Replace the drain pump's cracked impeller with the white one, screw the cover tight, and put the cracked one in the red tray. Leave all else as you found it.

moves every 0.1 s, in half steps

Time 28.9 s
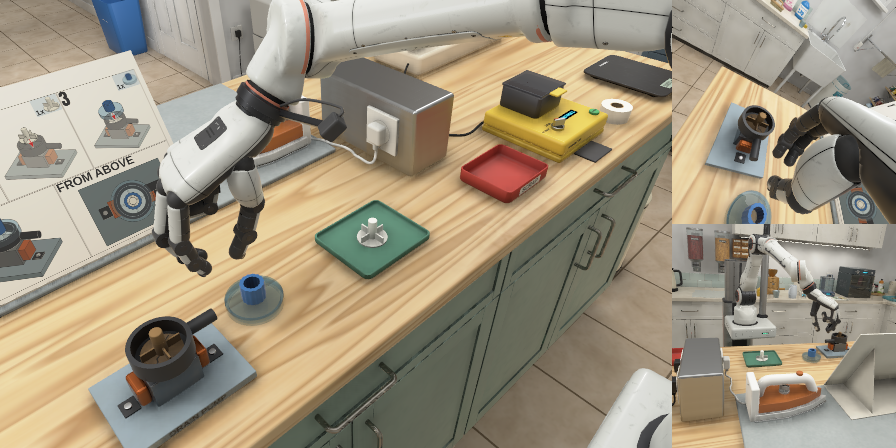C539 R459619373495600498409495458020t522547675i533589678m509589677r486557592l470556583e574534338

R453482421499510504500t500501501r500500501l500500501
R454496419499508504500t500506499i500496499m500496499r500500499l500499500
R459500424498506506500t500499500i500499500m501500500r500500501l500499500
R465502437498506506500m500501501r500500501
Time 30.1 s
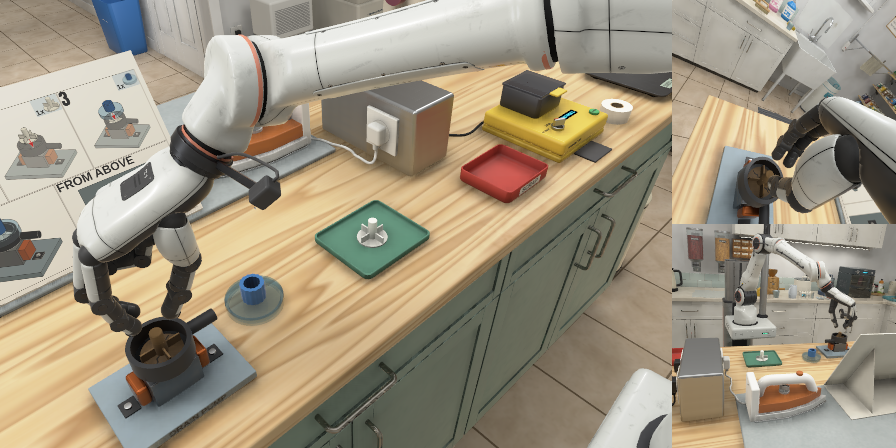C539 R445619350491600497407491466022t521545676i533588678m509588678r486557594l469555584e572533329

R501526503
R503534503
R503532503t500502501i500497500m500497500
R504528501t500504501i500495500m500495500
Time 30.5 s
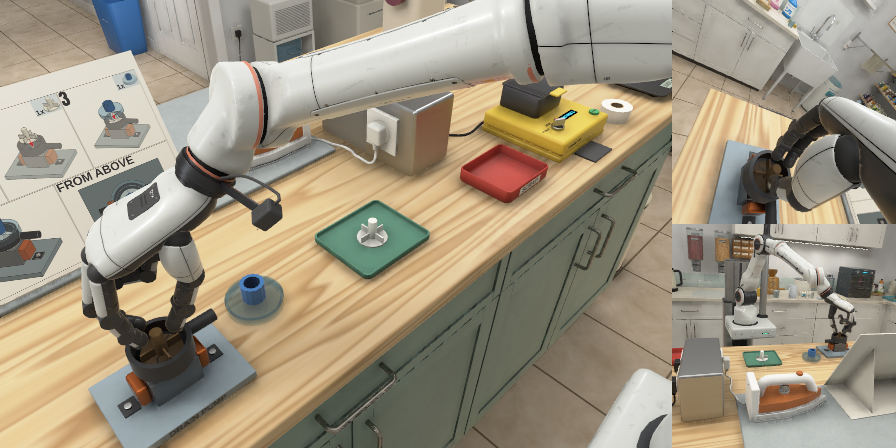C539 R444626350492600497407491466019t521546677i533586678m509586678r486557594l469555584e570534330

R504522499t500505500i500494500m500495500
R504510499t500506500i500494500m500495500
R502502501t500505500i500494500m500495500
Rt500505500i500499500m500495500
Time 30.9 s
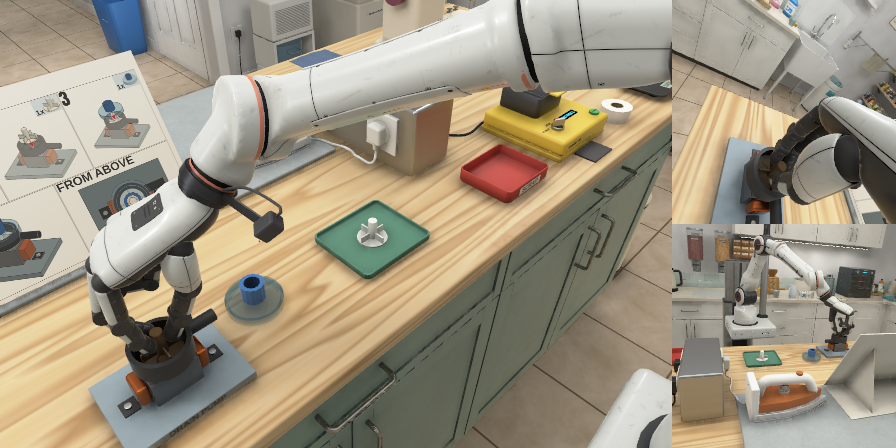C539 R444629350491600497407491466008t522551677i534580679m509580678r486557594l469555584e569535331

Rt500500499i500500499m500495500
Rt500504498i500496498m500499499
Rt500509497i499492498m500498498r500501497l501501498
R504494499t500511497m500498498r500500496l501501496
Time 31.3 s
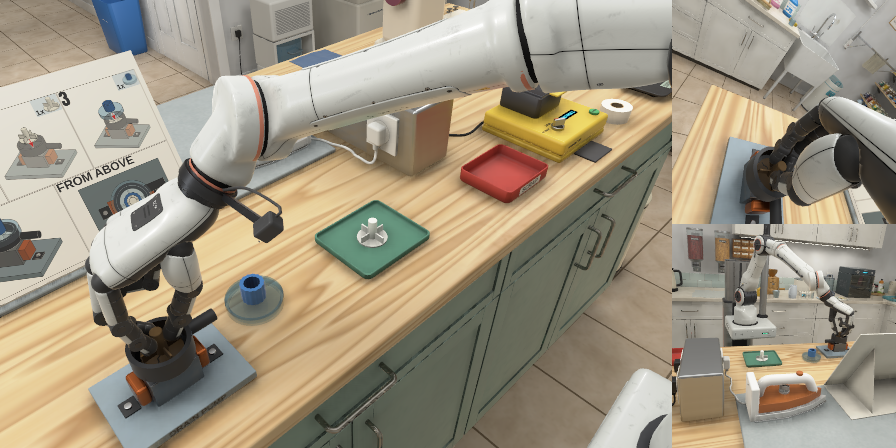C539 R444629350492600497407491466005t521552676i534579678m509578678r486557592l470556583e569535331

R504480499500504500500m500497498r500500496
R506462502500508500500t502510498r500500496l501501496
R512446508502510501500m499496498r500500496l501501497
R526442518502514501500t502511497i498493498m499495498r500500496l501501497
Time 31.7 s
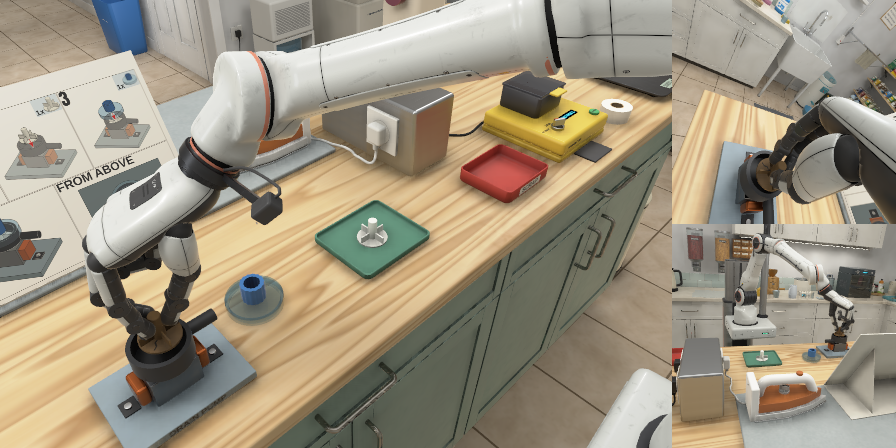C539 R446620351491600498405491472004t521553677i534580679m509578677r486557587l470557578e573533329

R550460541500518500500t502512496i498492497r500501496l500501497
R575488561500518500500t502512496i498491497m500495498r499501496l500501497
R587504571500518500500r499501496l500501497
R589504572498520499500r499501497l500501497
